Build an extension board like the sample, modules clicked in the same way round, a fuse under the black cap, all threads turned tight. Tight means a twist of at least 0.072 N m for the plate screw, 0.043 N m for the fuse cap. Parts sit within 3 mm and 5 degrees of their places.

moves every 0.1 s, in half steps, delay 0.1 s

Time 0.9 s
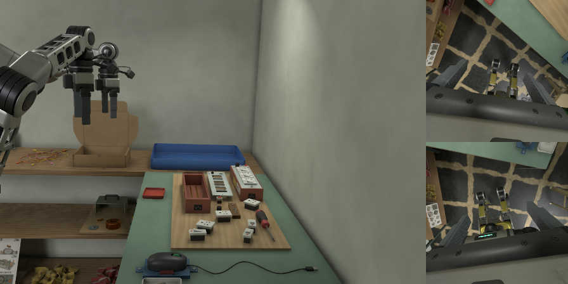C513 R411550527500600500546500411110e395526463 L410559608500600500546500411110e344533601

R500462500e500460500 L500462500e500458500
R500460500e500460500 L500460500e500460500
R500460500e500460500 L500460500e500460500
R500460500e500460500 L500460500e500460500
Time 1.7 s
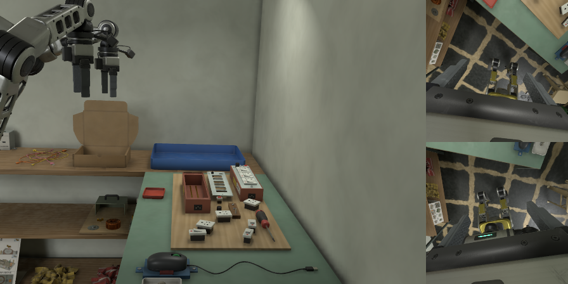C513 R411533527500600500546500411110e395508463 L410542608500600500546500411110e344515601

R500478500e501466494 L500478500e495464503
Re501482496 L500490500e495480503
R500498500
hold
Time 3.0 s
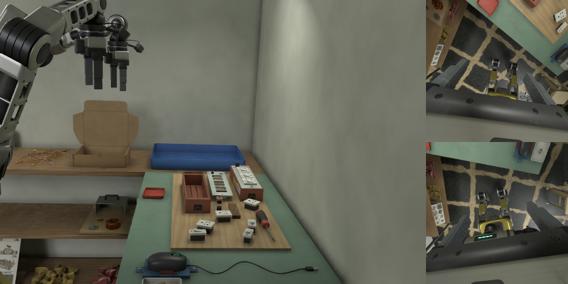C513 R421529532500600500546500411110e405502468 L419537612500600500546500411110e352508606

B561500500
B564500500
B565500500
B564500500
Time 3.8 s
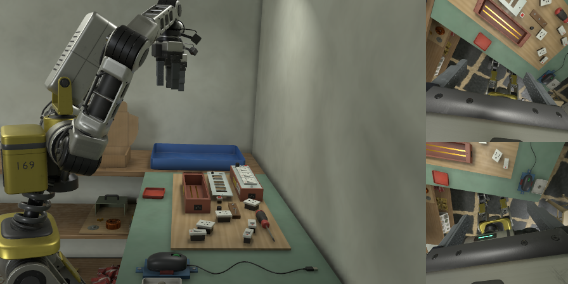C513 R469529557500600500546500411110e453502492 L467538637500600500546500411110e400508631

B531500500
B520500500
B509500499
B502500495
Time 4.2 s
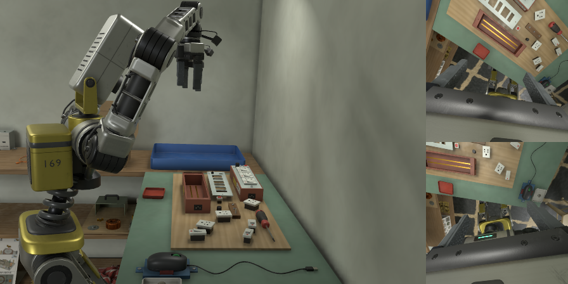C513 R482529564500600500546500411110e465502499 L480538644500600500546500411110e413508638

B499500485
B499500473
L502500498 B500500461
R500500498 L502500498 B501500450
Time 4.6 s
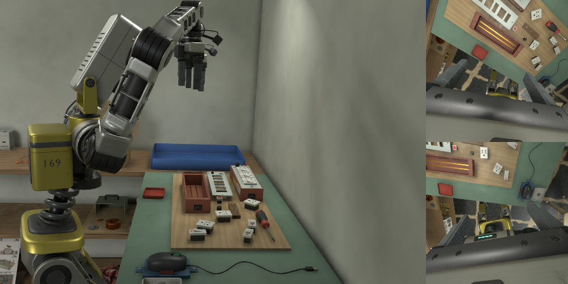C513 R482529560500600500542500409110e463502496 L484538640500600500542500409110e417508637

R500500498 L502500498 B501500441
B500500434
L500500498 B500500428
B500500425
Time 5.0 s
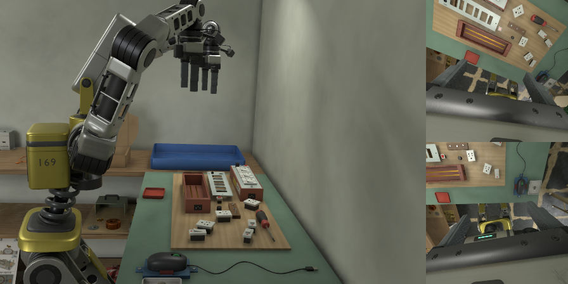C513 R483529545500600500526500403110e453502486 L499538624500600500526500403110e432508632

L500500498 B500500424
B500500425
B500500428
B500500433
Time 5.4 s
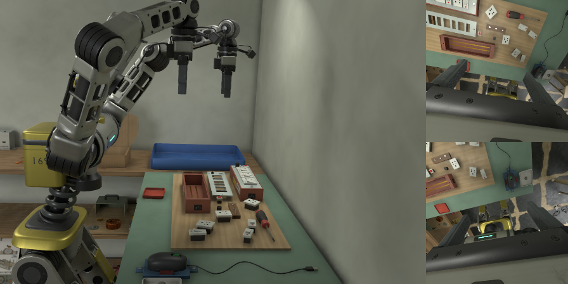C513 R479529526500600500503500400110e436502475 L513538598500600500503500400110e449508622

B500500440
L500500502 B500500448
B500500459
B500500470
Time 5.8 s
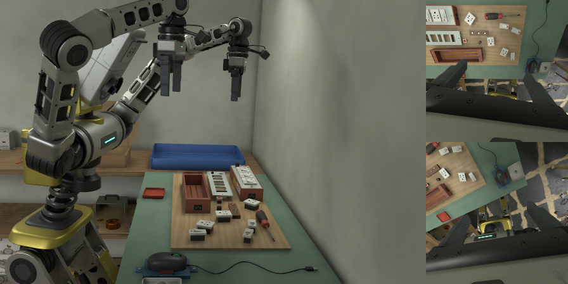C513 R473529511500600500484500401110e421502469 L519538576500600500484500401110e462508611

L500500502 B500500482
hold
R502500502 L499500504
hold
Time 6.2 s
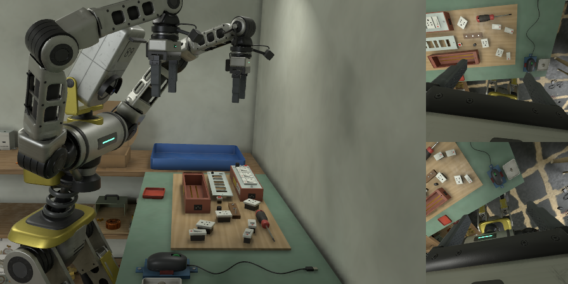C513 R470529506500600500478500402110e416502467 L521538568500600500478500402110e465508607

hold
hold
L496510509500488500500
L491522523500472500495e498504540
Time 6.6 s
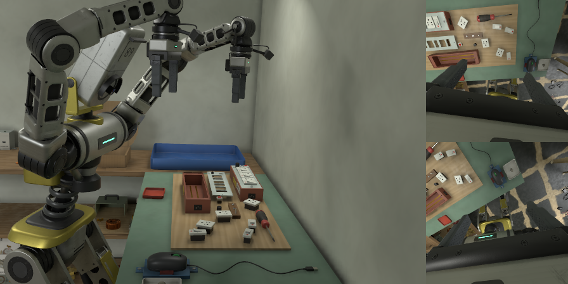C513 R470529507500600500478500402110e417502468 L520538569500600500478500402110e465508608

L486538540500448500500e501514572
L481552553500430500497e501524592
L477560561500420500500e499534600
L475564562500414500496e496540595
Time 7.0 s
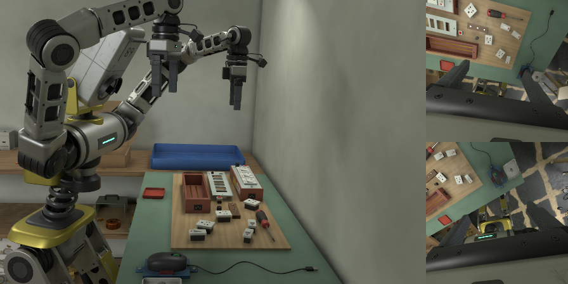C513 R470529507500600500478500402110e417502467 L518546577500600500514500401102e465511622

L475564562500412500500e492544588
L477562563500414500496e489550581
L476564564500414500500e488556577
L476564564500414502496e483556572
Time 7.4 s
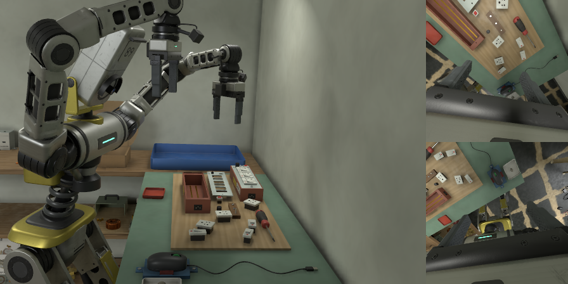C513 R470529507500600500478500402110e417502467 L512560591501600500571500430094e463521642

L474564564500414502500e480558567
L475564562500412500496e477562563
L475564562500412500500e476570558
L476562564500414500496e472574553
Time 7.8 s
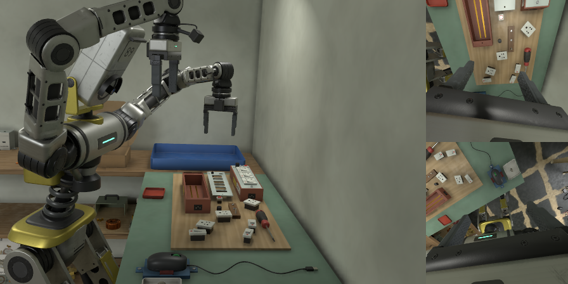C513 R470529507500600500478500402110e417502467 L507574605500600500599500488086e459534657

L476564564502414500500e467572548
L474564564502414502497e464576544
L475564562500414500500
L477564563500414500496
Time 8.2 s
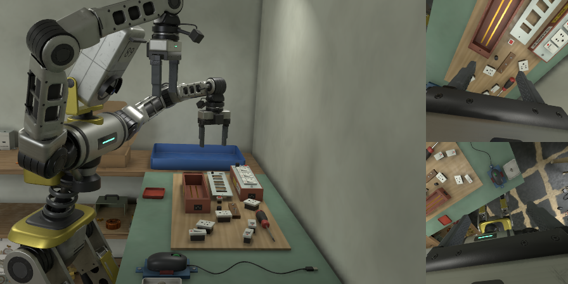C513 R470529507500600500478500402110e417502467 L502588619500600500586500551079e452551668

L477562563500414500500
L474562564502414502496
L477562563502416500500
L478558557500424500500e447552509
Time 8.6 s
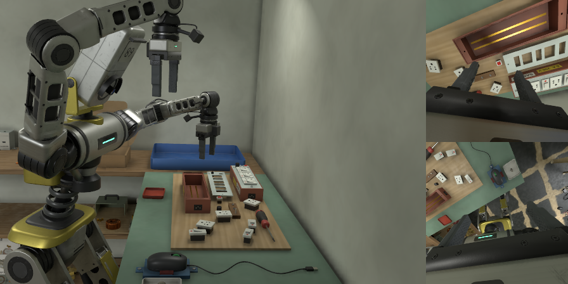C513 R470529507500600500478500402110e417502467 L497602633500600500538500593071e442568674

L483542541500444500500
L490526527502464500500
L498512512502482500500
L499504504500494500500
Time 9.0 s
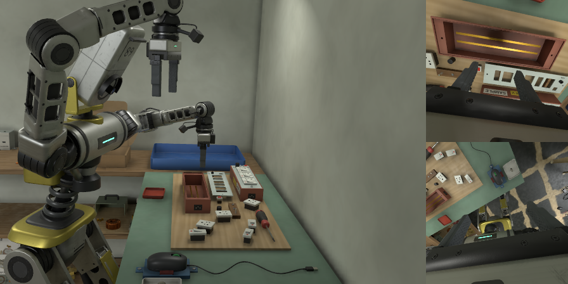C513 R470529507500600500478500402110e417502467 L493612643500600500494500600071e433577676

hold
L500500500500500500500
hold
hold
L508508518
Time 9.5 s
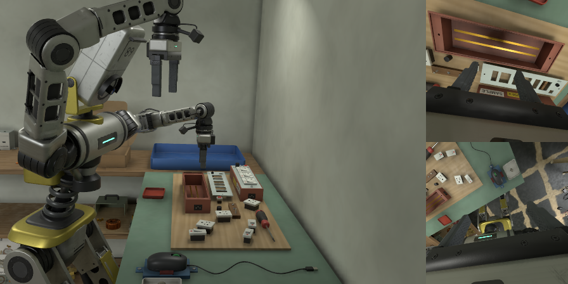C513 R470529507500600500478500402110e417502467 L493612643500600500491500600071e432577676

L518518539
L533532568
L546542591
L552548605
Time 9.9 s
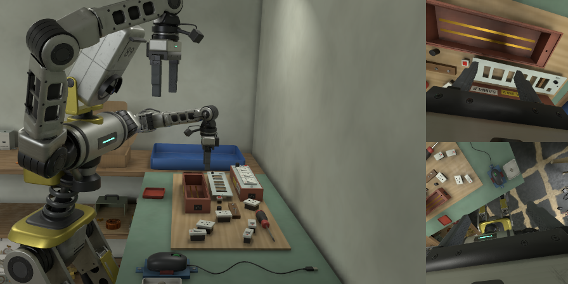C513 R470529507500600500478500402110e417502467 L499617654500600500491500600071e432577676

L552550605
L544554593
L536556573
L522554543
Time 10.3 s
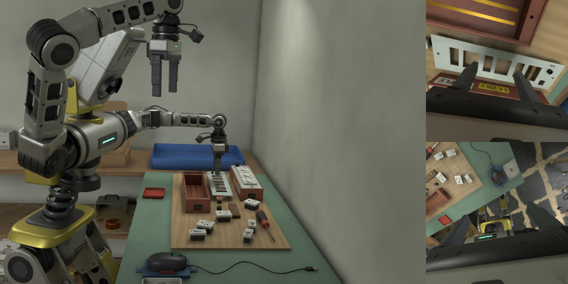C513 R470529507500600500478500402110e416502467 L509629675499600500491500600071e436573676

L510546519
L503528505
hold
hold
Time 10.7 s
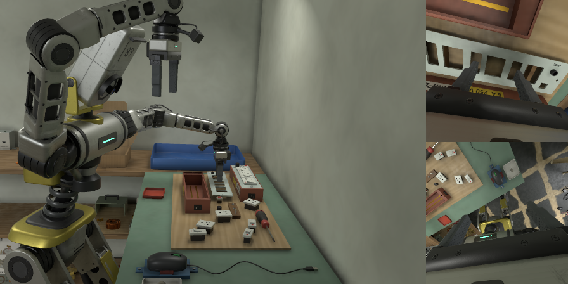C513 R470529507500600500478500402110e416502467 L511637679500600500491500600071e440571675

hold
L502510498
L503520496
L501524496
L498522498
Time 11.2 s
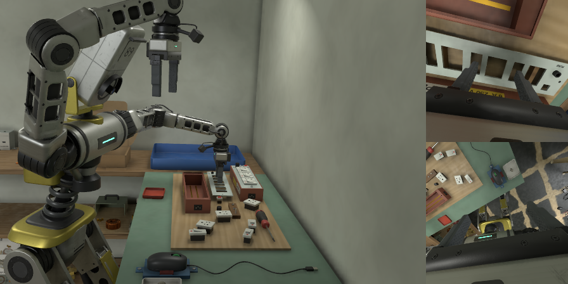C513 R470529507500600500478500402110e417502467 L511639679500600500491500600071e441570675

L500512500
L500504500
hold
L500500500500500500460
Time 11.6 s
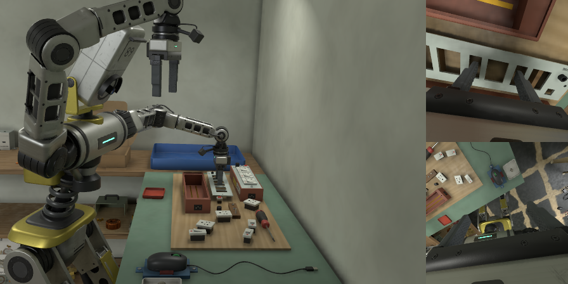C513 R470529507500600500478500402110e417502467 L511642679500600500491500600071e441570674

L500500500500500500460
L500500500500500500490
L500500500500500500490
L500500500500500500490
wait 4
L500480500
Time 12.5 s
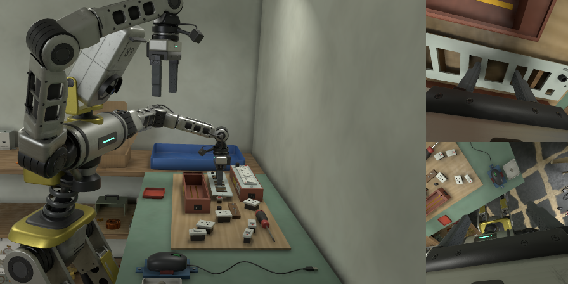C513 R470529507500600500478500402110e417502467 L511642679500600500491500600060e441570674

L500460500
L497438495
L491428486
L477444464500498500500
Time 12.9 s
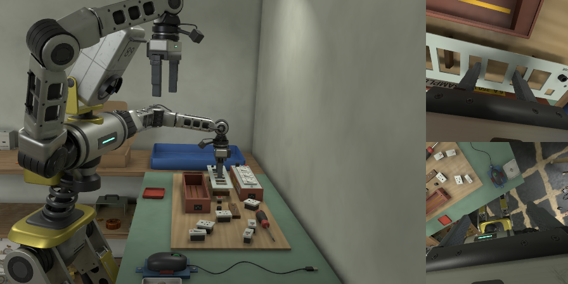C513 R470529507500600500478500402110e417502467 L511632678500600500491500600060e440571675

L461468443
L445486421
L434496404500498502500
L433500400
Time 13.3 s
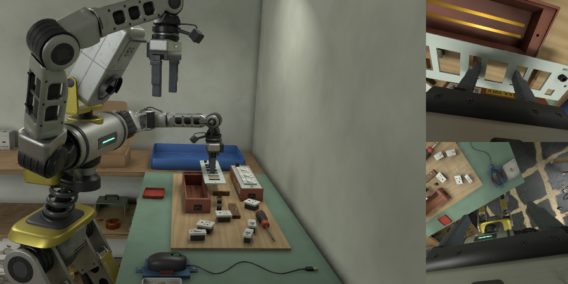C513 R470529507500600500478500402110e417502467 L501625664501600501490499600060e431575676

L436502405498498502500
L450510426
L466520450
L483528474
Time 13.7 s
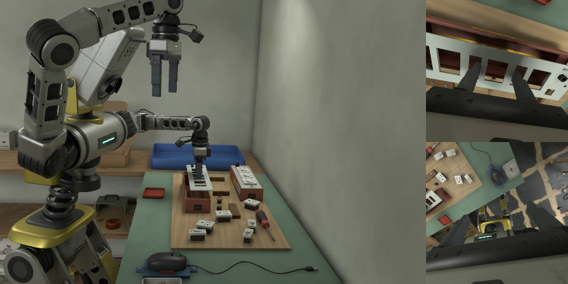C513 R470529507500600500478500402110e417502467 L489627646500600501489499599060e424577677

L494530491
L500518500
L500506500
hold
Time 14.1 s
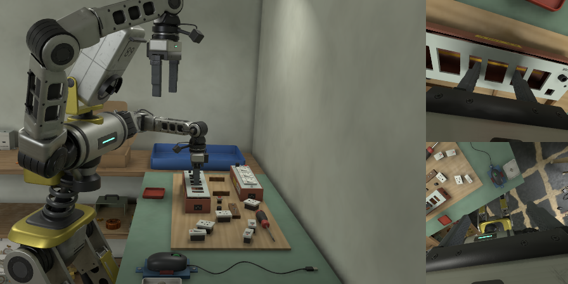C513 R470529507500600500478500402110e417502467 L487632644500600500489500599060e423577677

hold
L502502500498500498500
L502502500497500493500
L500504500
L500504502498498498500
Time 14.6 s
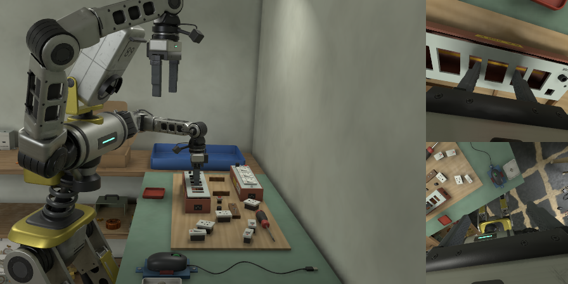C513 R470529507500600500478500402110e417502467 L488632644502600499489501599060e422578677

L498502502e494510499
L495500503
L493500505
L495500505
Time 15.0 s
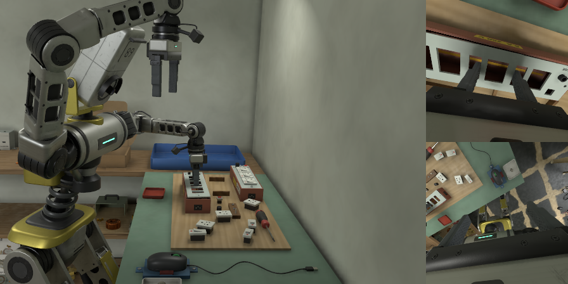C513 R470529507500600500478500402110e417502468 L487633645503600498488502599060e420579676

L495504503502500502500
L497506504
L498508502503500505500
L500508502
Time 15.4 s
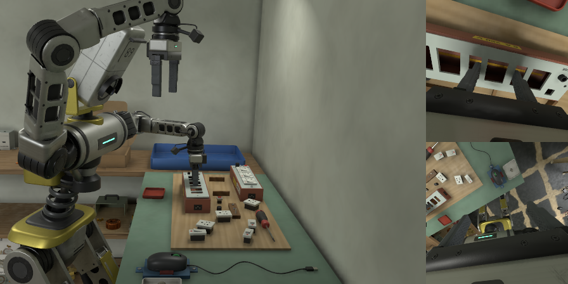C513 R470529507500600500478500402110e417502468 L486633645502600499489501599060e420579676

L500504500501500504500
hold
hold
hold
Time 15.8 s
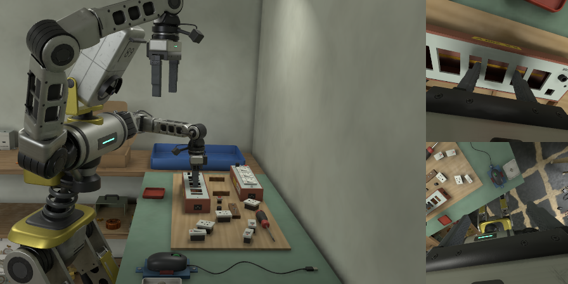C513 R470529507500600500478500402110e417502468 L486634645500600500489500599060e422578677

L502500500500500500510
L502500500500500500508
hold
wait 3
L498482500
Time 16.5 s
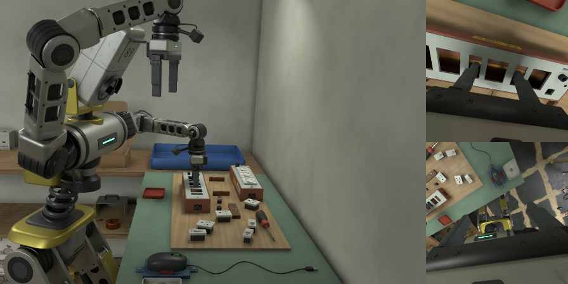C513 R470529507500600500478500402110e417502468 L487634645500600500489500599068e422578677

L500462498
L505446497500496500500
L509442494500492500492
L524460483500482500500
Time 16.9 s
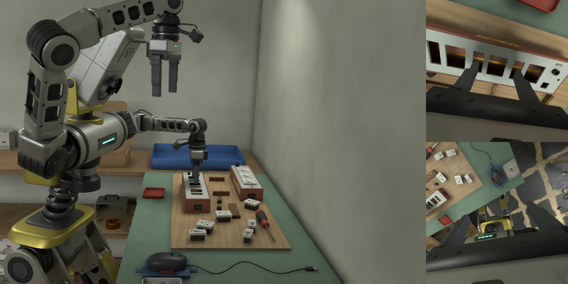C513 R470529507500600500478500402110e417502468 L487627645500600500488500599068e423578677

L543484470500470500490
L562498458500456500500
L574504450500446500489
L579508447500442500500
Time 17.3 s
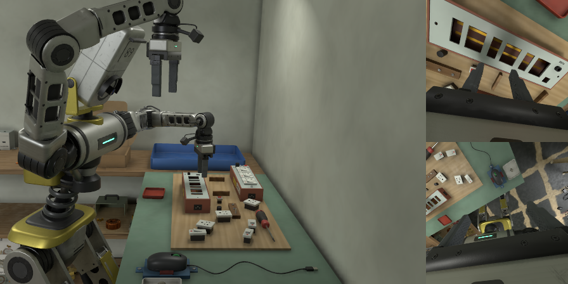C513 R470529507500600500478500402110e417502468 L496621639500600500466500594050e434572676

L579508445500442500490e595458467
L579506445500442500500e590458462
L577506447500442498494e583464456
L565516454500450498500
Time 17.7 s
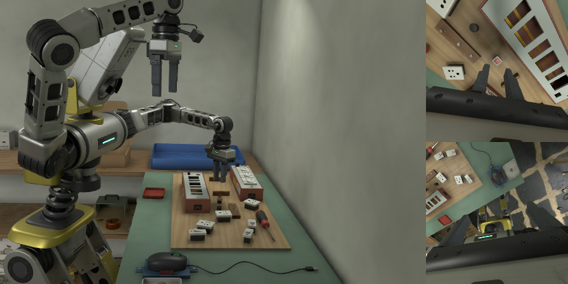C513 R470529507500600500478500402110e416502467 L513623626499600500429499571029e455563669

L550526466498462498500
L529544479498478500500
L512556492500490500500
L504554499
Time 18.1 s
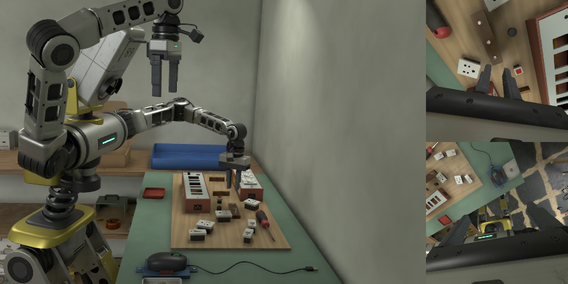C513 R470529507500600500478500402110e417502468 L524629618500600500412500548023e467561661

L502542500
L500524500
hold
hold
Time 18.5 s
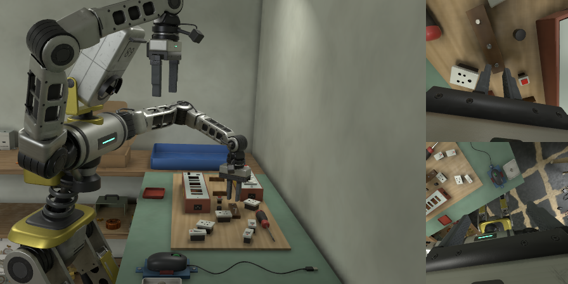C513 R470529507500600500478500402110e417502468 L524638618500600500411500546023e469563660

hold
L500508498
L501516496
L501520496
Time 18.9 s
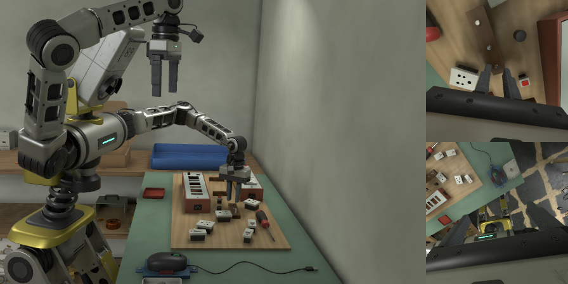C513 R470529507500600500478500402110e417502468 L524639618500600500411500546023e469563660

L501518496
hold
hold
L500500500500500500477
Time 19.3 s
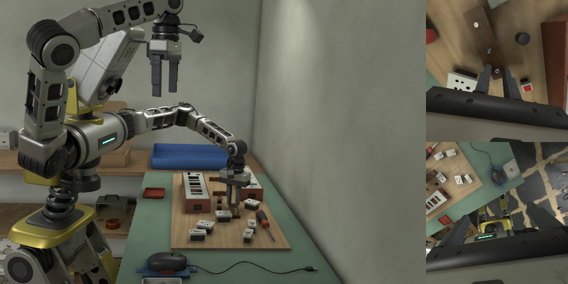C513 R470529507500600500478500402110e417502468 L524642617500600500411500546023e470564659

hold
hold
hold
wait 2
L500486500
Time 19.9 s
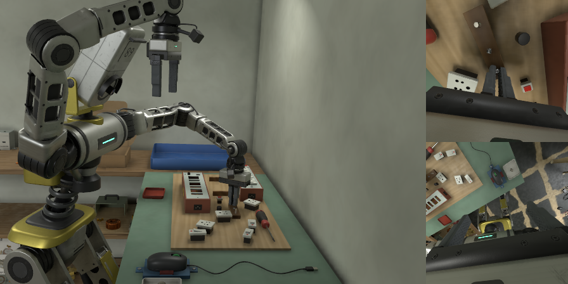C513 R470529507500600500478500402110e417502468 L524642617500600500411500546007e470564659

L500466500
L500442502e486478509
L497424504500496500500
L486430518500486500500
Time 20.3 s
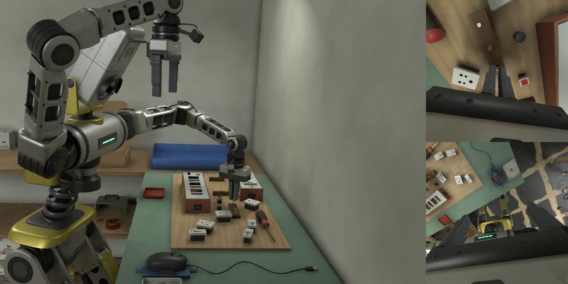C513 R470529507500600500478500402110e417502468 L524635617500600500411500546007e469562660

L474450535500474500500
L464474556500460500500
L455492570500450502500
L447500577500444502500
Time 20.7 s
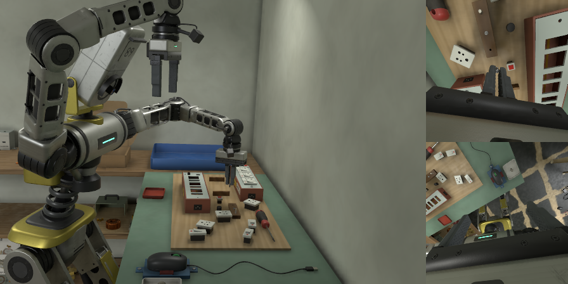C513 R470529507500600500478500402110e417502467 L519624625500600500404500529007e460561666

L445500578500442500500
L444500580502440500500
L444502580502440502500
L446500581500442500500
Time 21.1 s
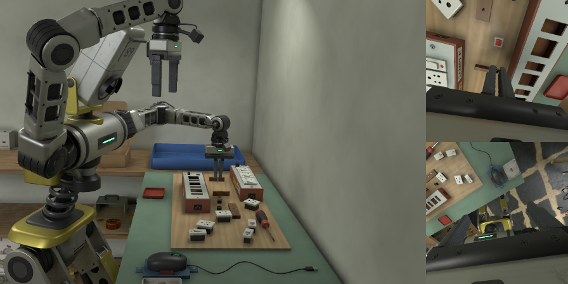C513 R470529507500600500478500402110e417502467 L508624642500600500401500485007e443569674

L446500581500442500500e425542509
L445500578500442500500e428542503
L447502579502442500500e435536499
L446500581502442502500e442530496
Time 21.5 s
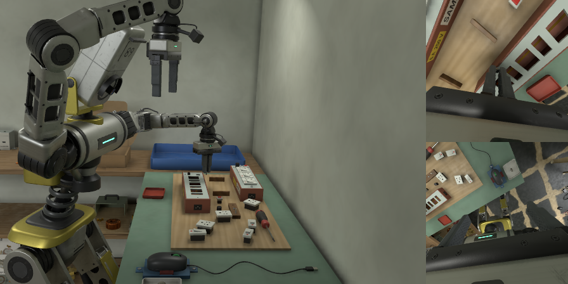C513 R470529507500600500478500402110e417502467 L496624660500600499418500443007e426577677

L447500577500442502500e448526493
L456504564500452500500
L467508550502464500500
L480520528502478500500e478488499
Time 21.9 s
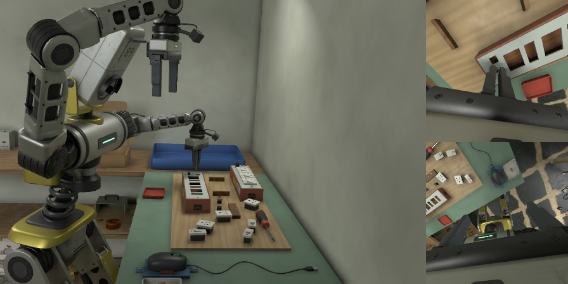C513 R470529507500600500478500402110e417502467 L485624676500600499448500415007e414583675

L493528513500490500500e484486501
L497520504e496500499
Le498500500
hold
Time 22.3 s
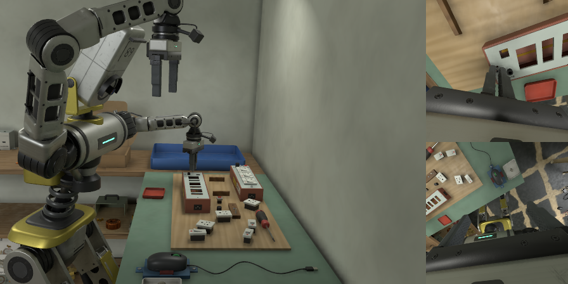C513 R470529507500600500478500402110e417502467 L482628681500600500457500410007e411582675

hold
L502502500
L502504500
L500506500
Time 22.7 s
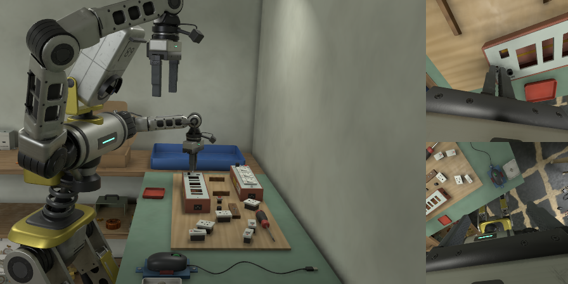C513 R470529507500600500478500402110e417502467 L482629681500600500457500410007e411582675

L500506500
L500506500
L500506500
hold
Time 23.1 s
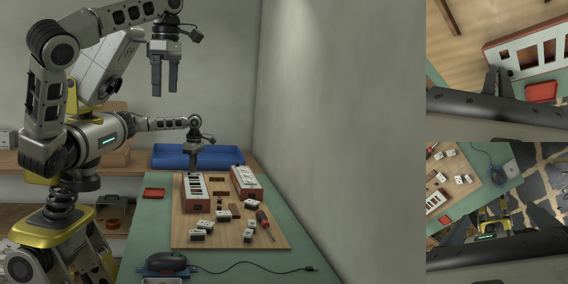C513 R470529507500600500478500402110e417502467 L482630681500600500457500410007e411582675

hold
hold
L500504500
L500508500500508500500
L500506500500548500500e500502500
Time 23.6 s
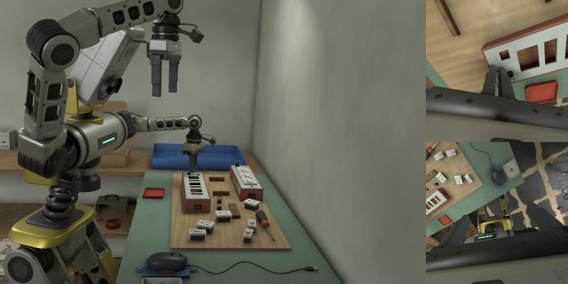C513 R470529507500600500478500402110e417502467 L482631680500600500457500410007e411582675

L500502500500590500500
L500502500500610500500e502498500
L500502500500616500500
L500502500500616500500e502496500
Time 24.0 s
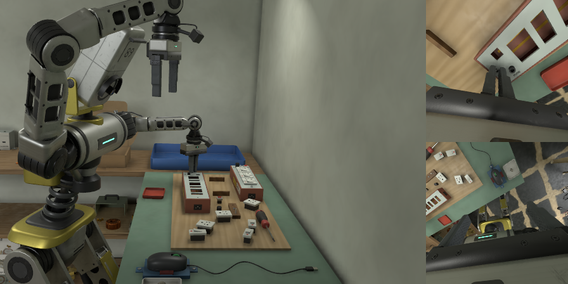C513 R470529507500600500478500402110e417502468 L482631680500600500415500447007e411581675

L500502500500614500500
L500502500500614500500e496492501
L500502500500614500500
L500502500500614500500e500498500
